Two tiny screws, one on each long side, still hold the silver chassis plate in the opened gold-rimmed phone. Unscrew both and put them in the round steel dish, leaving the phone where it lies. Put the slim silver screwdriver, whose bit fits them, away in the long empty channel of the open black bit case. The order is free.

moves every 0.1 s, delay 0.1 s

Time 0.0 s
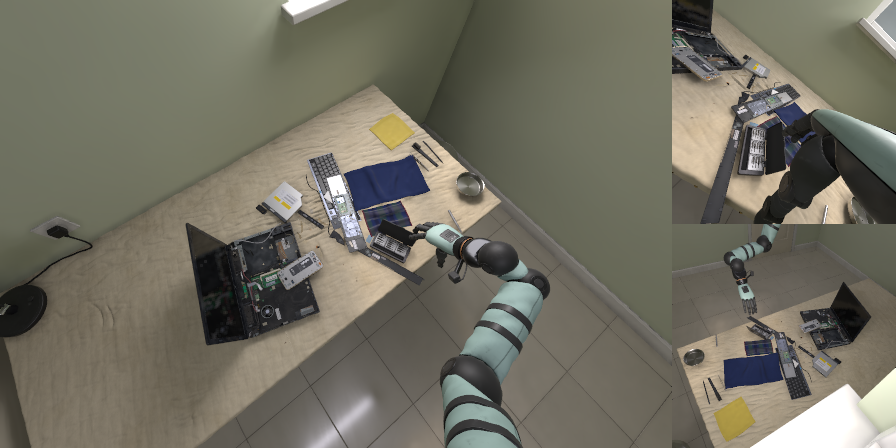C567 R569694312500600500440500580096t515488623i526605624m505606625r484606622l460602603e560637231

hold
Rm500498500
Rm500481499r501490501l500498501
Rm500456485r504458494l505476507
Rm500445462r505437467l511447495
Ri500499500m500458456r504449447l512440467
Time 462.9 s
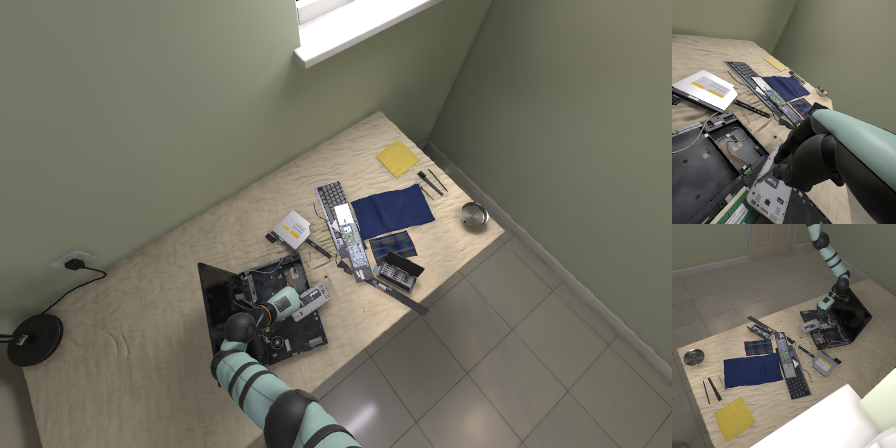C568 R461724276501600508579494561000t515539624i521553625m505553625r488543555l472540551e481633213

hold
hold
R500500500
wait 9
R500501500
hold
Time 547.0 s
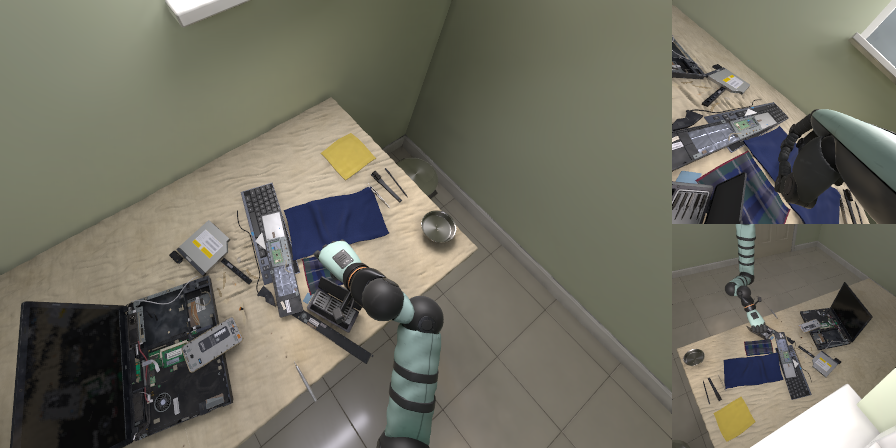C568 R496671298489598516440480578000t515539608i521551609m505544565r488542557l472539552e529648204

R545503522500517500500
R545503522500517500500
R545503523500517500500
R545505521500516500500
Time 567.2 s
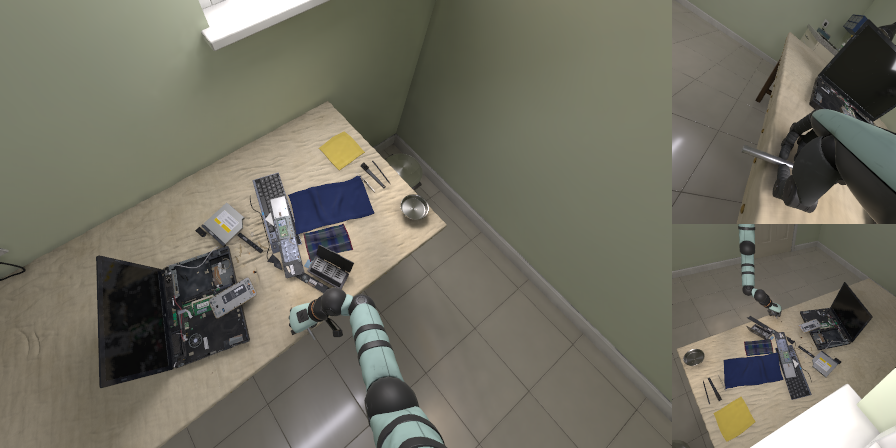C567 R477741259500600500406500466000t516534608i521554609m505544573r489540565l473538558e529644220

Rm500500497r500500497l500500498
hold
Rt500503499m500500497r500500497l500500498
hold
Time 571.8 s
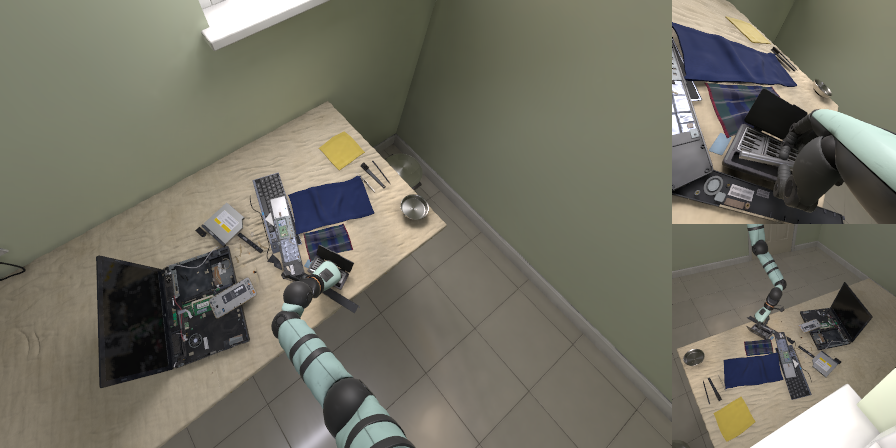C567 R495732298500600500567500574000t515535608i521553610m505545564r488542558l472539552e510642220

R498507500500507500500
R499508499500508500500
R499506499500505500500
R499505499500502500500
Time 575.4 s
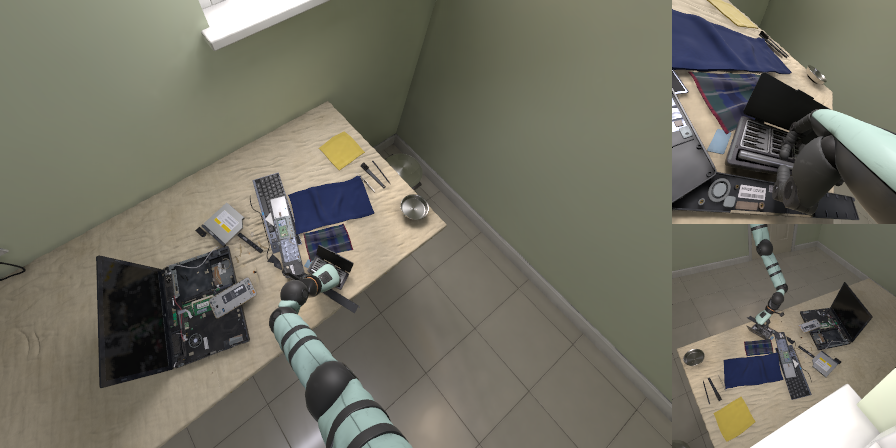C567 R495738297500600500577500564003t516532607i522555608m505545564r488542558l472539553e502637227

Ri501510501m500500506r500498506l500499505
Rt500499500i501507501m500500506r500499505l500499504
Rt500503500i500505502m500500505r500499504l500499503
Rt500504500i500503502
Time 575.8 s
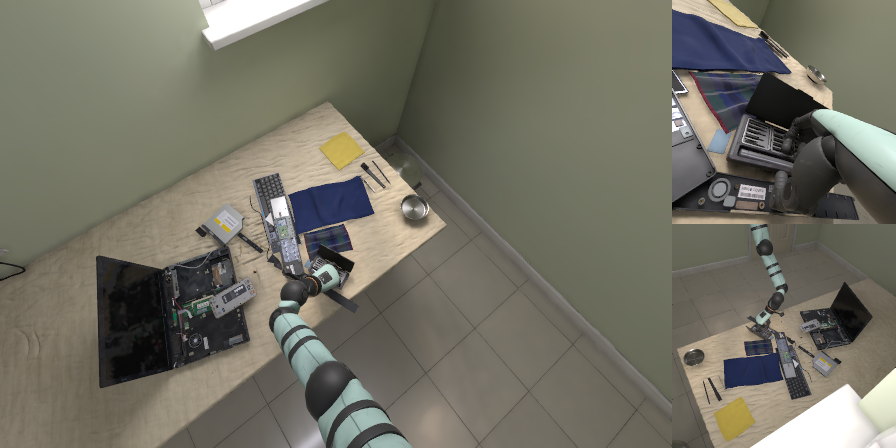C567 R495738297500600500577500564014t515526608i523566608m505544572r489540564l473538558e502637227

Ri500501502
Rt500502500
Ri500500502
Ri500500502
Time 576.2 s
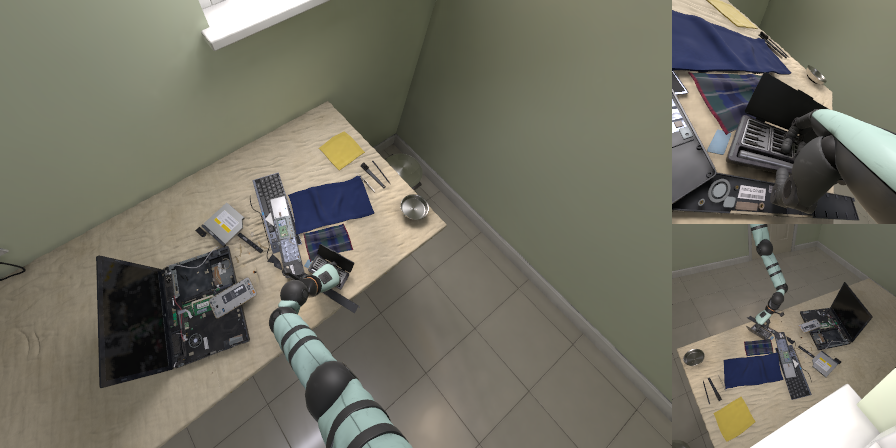C567 R495738298500600500577500564011t515529608i523566609m505544574r489540566l473537559e502637227

Ri500500502
Ri500499502
hold
hold
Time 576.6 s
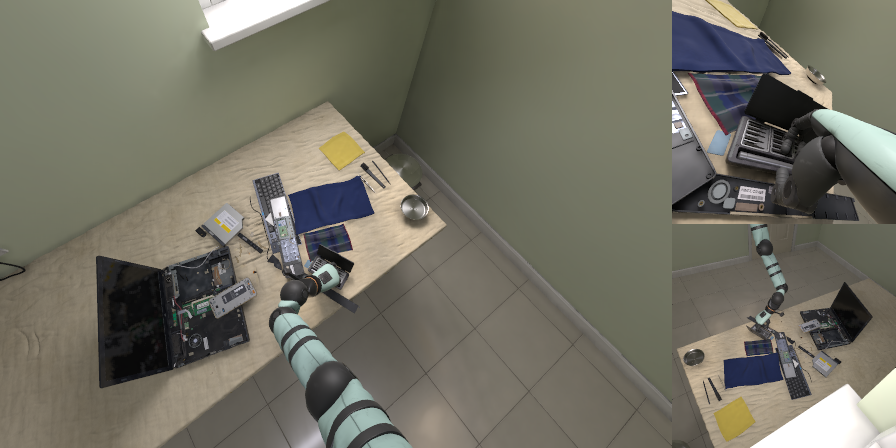C567 R495738298500600500577500564009t515530608i522564610m505544574r489540566l473537559e502637227

Ri500500501
hold
hold
hold
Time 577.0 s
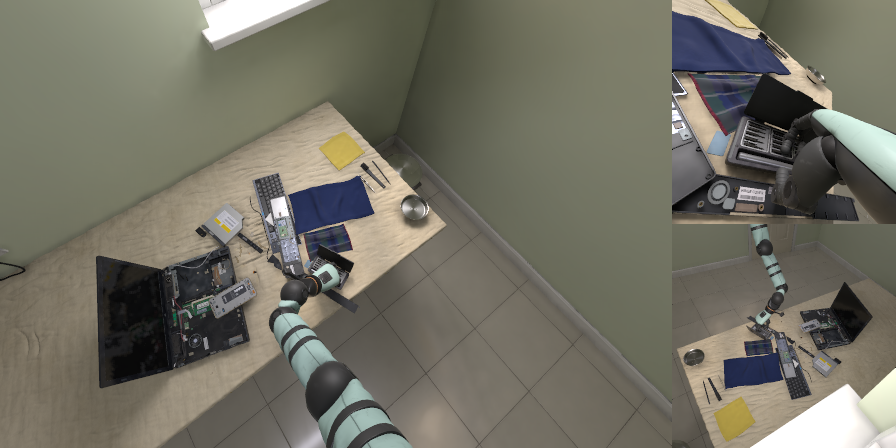C567 R495738298500600500577500564009t516530608i522564610m505544574r489540566l473537559e502637227

hold
Ri500500501
hold
hold
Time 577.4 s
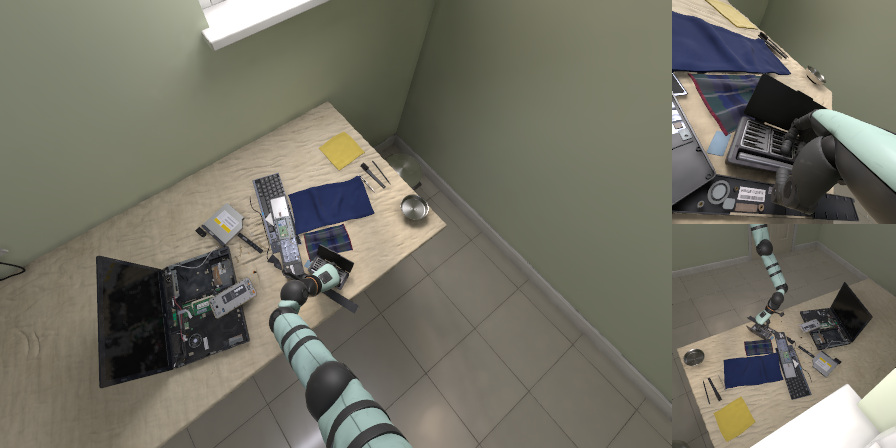C567 R495738298500600500577500564009t516530608i522563610m505544574r489540566l473537559e502637227

hold
hold
hold
hold
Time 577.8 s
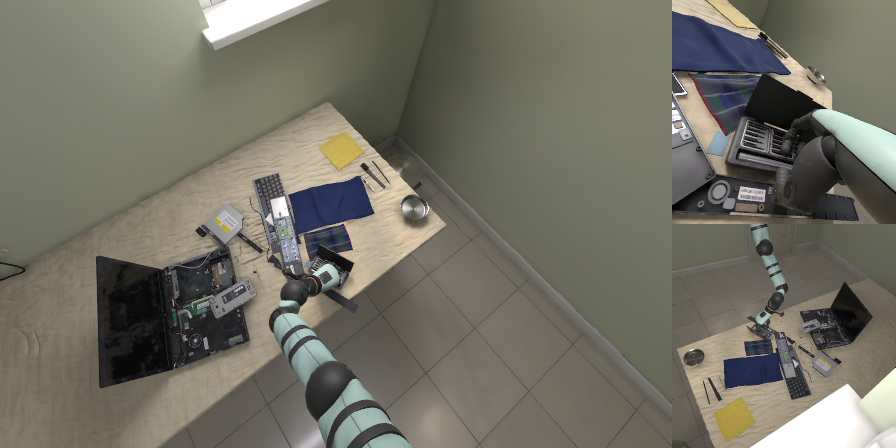C567 R495738298500600500577500564009t516530608i522563610m505544574r489540566l473537559e502637227

hold
hold
hold
Ri500500501
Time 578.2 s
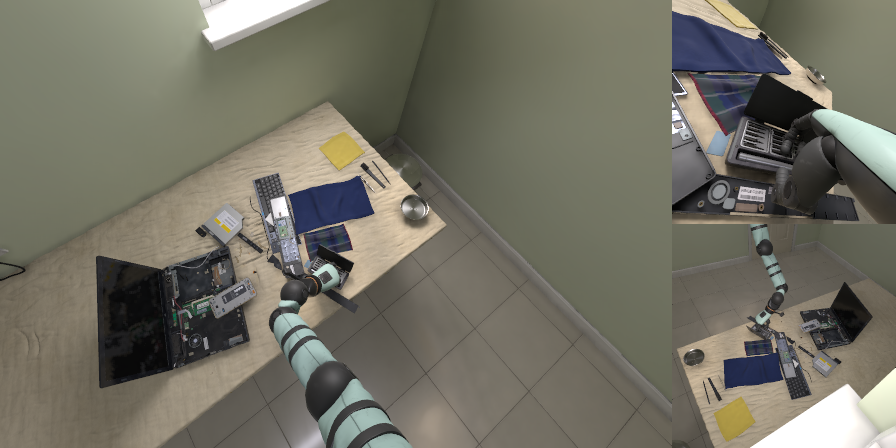C567 R495738298500600500577500564009t516530608i522563610m505544574r489540566l473537559e502637227

Ri500500501
Ri500500501
Ri500501500
Ri500501500
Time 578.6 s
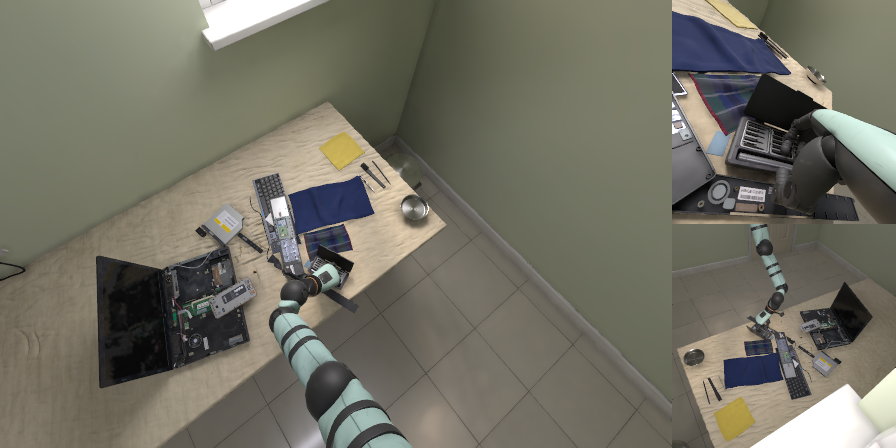C567 R495738298500600500577500564009t516530608i522563610m505544574r489540566l473537559e502637227

hold
Ri500500501
hold
hold
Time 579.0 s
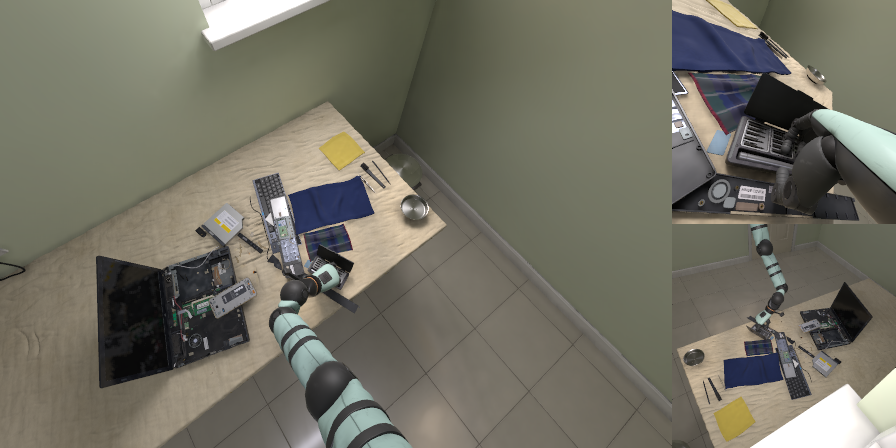C567 R495738298500600500577500564009t516530608i522563609m505544574r489540566l473537559e502637227

hold
hold
R500497499t500499500i500501501
R500493499t500495500i501505501
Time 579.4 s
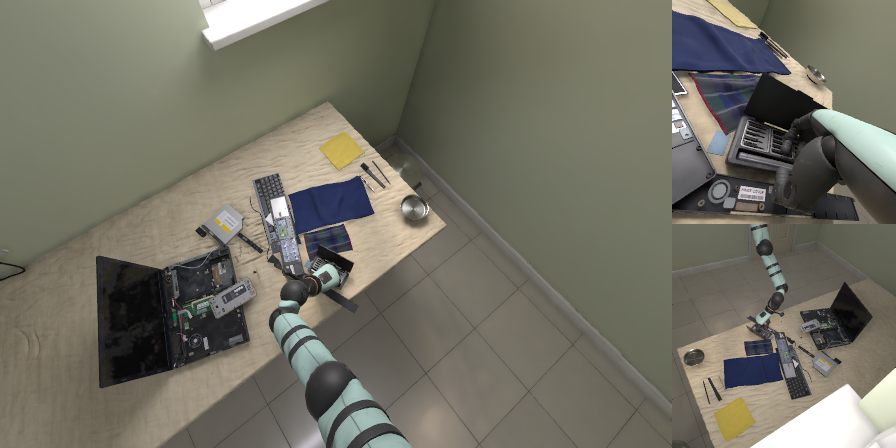C567 R495738298500600500577500564009t516530608i522563610m505544574r489540566l473537559e502637227

R500486499500499500500t500494500i501505500
R498478498500496500500
R496472493501491499500t500498500
R494468489502487499500
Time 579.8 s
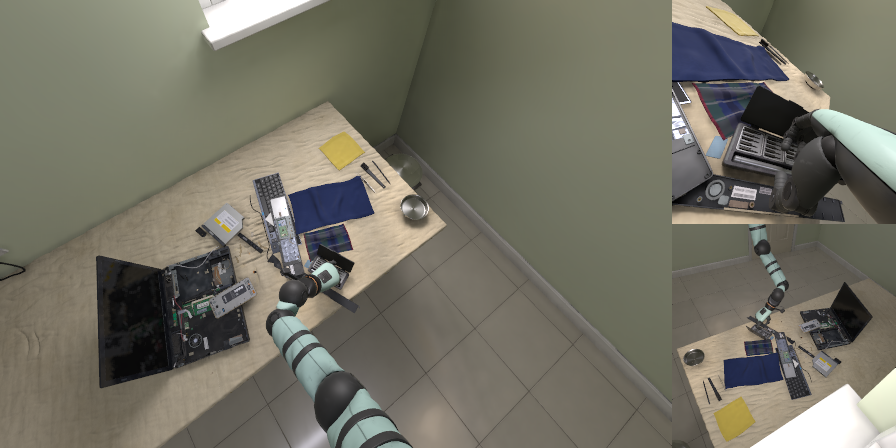C567 R494730297500600500574500567017t515524608i523568610m505544574r489540566l473537559e506640223

R493474485505485497500
R493482484509486495500
R492487482510486494500
R493488483511486494500
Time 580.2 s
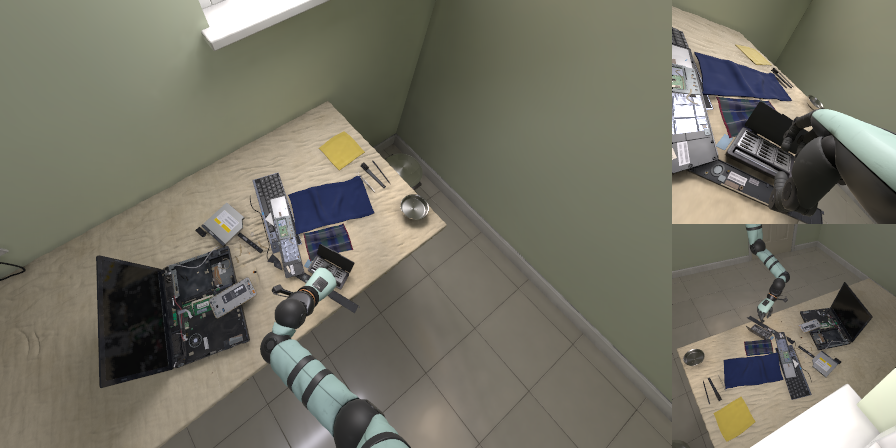C567 R491720291505599510558489581017t515524608i523568610m505544574r489540566l473537559e515645211

R494488483511487495500
R494488483511487495500
R493488484511486494500
R493488484511487494500
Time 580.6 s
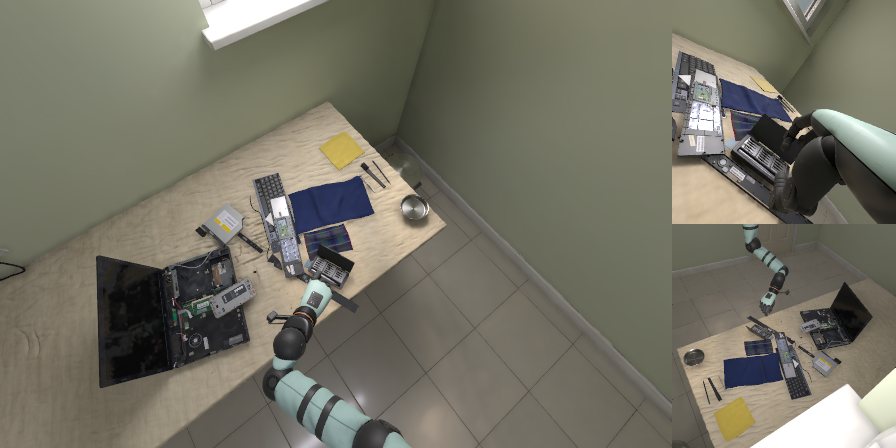C567 R489714284510596528539471588017t515524608i523568610m505544574r489540566l473537559e523647202

R494490486509489495500
R496493490507492497500
R498496495504495498500
hold
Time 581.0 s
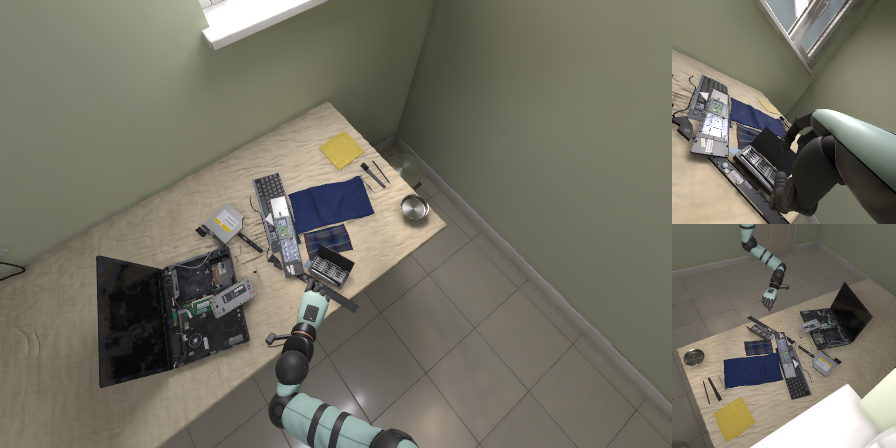C567 R486710279511591541523458588017t515524608i523568610m505544574r489540566l473537559e529647198

hold
hold
hold
hold
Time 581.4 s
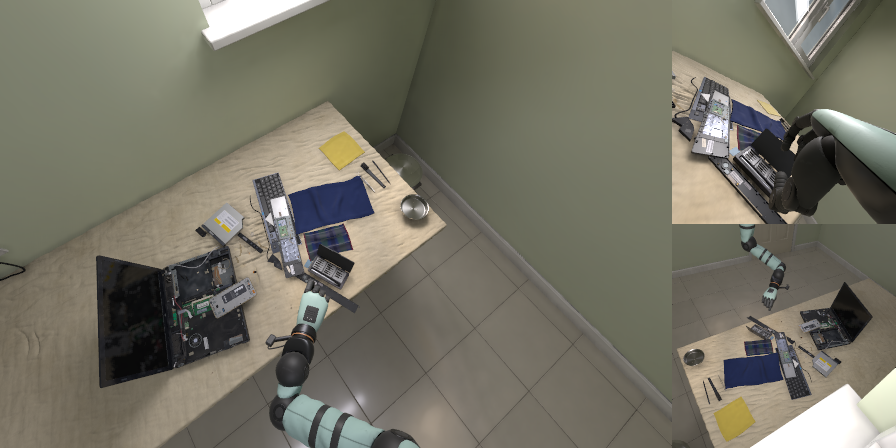C567 R486709279511591541522458588017t515524608i523568610m505544574r489540566l473537559e530647198

hold
hold
hold
hold
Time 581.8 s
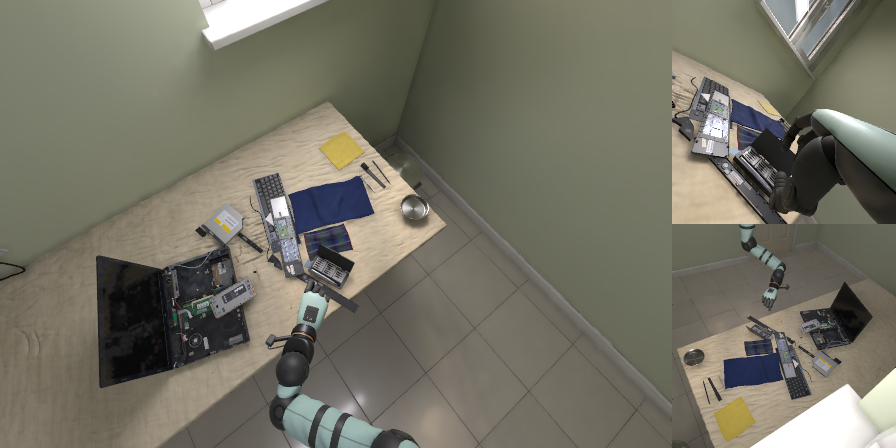C567 R486709279511591541522458588017t515524608i523568610m505544574r489540566l473537559e530647198

done
